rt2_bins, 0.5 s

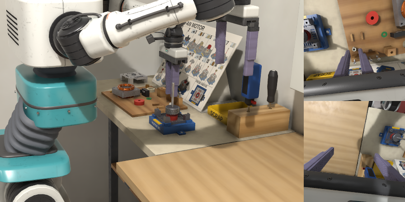R 480 -225 257, 0 0 -100, 0 100 0, 128. L 494 161 66, 0 0 -100, 0 100 0, 26. Base. Camera -267 -1302 575, 40 86 -31, 91 -42 2

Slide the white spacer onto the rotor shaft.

0 128 128 128 128 128 128 0 128 128 118 128 128 128 202 128 128 128
